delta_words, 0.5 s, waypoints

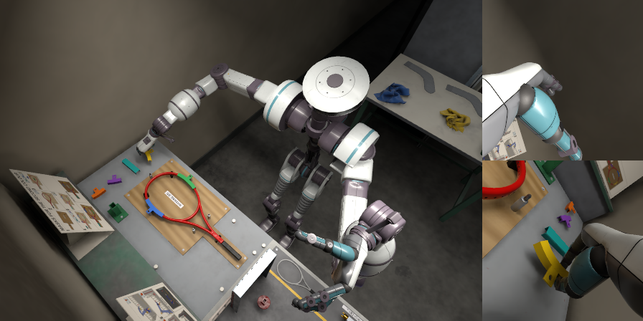R -508 1533 1085, -30 91 30, -70 0 -71, 5, tips 21 39 153, 24 75 154, 9 55 84. L 169 690 180, -99 -16 -3, 2 -31 95, 119, tips 21 14 152, 30 -130 154, 6 -130 154. Base. Camera 1596, 4 83 56, 100 -5 0

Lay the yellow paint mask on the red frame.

R right 23 up 37 near 70 ccw 32 close 5t501513497i501487497m500501495 L near 1 tipaway 0 B500500501
